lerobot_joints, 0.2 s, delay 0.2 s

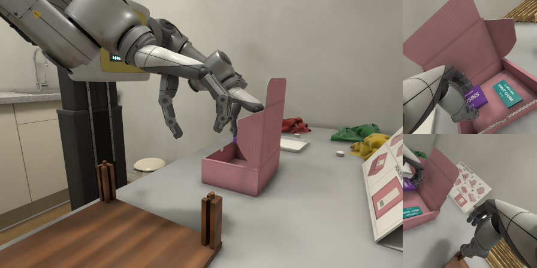R joints 91 83 -126 124 -5 -24 107, 589 -269 953, 19 8 -98, 89 41 21, 55, tips 13 15 134, 25 87 135, 7 86 135, -12 88 132. L joints 48 31 -67 120 19 -97 84, 569 36 866, 0 0 -100, -100 -1 0, 45, tips 13 -19 134, 25 -80 135, 7 -80 135, -11 -80 132. Torso joints 722. Base. Camera 798 -604 1037, -50 83 -24, 86 51 1
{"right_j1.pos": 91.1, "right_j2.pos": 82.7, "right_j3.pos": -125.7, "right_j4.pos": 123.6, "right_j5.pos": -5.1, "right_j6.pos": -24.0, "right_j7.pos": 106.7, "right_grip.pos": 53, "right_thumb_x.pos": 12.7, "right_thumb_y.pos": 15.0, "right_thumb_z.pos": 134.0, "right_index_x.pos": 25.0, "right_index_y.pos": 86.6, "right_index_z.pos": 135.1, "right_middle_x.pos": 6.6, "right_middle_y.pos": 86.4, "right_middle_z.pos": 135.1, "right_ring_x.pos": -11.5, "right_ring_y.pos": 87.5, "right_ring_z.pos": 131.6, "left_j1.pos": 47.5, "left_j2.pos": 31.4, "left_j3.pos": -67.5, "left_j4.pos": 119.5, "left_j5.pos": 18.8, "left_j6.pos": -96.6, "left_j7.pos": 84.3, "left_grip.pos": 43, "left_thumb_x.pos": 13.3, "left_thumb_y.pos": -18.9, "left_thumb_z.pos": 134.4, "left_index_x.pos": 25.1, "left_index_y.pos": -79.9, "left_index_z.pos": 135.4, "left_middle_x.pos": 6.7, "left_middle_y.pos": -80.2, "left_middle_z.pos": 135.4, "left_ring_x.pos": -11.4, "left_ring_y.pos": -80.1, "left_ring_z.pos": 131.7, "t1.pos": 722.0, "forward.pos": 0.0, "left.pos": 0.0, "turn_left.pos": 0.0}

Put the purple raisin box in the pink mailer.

{"right_j1.pos": 91.0, "right_j2.pos": 82.8, "right_j3.pos": -125.7, "right_j4.pos": 123.6, "right_j5.pos": -5.1, "right_j6.pos": -23.9, "right_j7.pos": 106.7, "right_grip.pos": 53, "right_thumb_x.pos": 12.3, "right_thumb_y.pos": 15.3, "right_thumb_z.pos": 133.9, "right_index_x.pos": 25.0, "right_index_y.pos": 86.6, "right_index_z.pos": 135.1, "right_middle_x.pos": 6.6, "right_middle_y.pos": 86.3, "right_middle_z.pos": 135.1, "right_ring_x.pos": -11.5, "right_ring_y.pos": 87.4, "right_ring_z.pos": 131.6, "left_j1.pos": 44.6, "left_j2.pos": 30.5, "left_j3.pos": -70.1, "left_j4.pos": 112.8, "left_j5.pos": 14.6, "left_j6.pos": -89.5, "left_j7.pos": 83.9, "left_grip.pos": 29, "left_thumb_x.pos": 13.3, "left_thumb_y.pos": -33.9, "left_thumb_z.pos": 131.3, "left_index_x.pos": 24.5, "left_index_y.pos": -72.2, "left_index_z.pos": 134.2, "left_middle_x.pos": 6.5, "left_middle_y.pos": -75.6, "left_middle_z.pos": 134.7, "left_ring_x.pos": -11.4, "left_ring_y.pos": -77.1, "left_ring_z.pos": 131.3, "t1.pos": 722.1, "forward.pos": 0.0, "left.pos": 0.0, "turn_left.pos": 0.0}
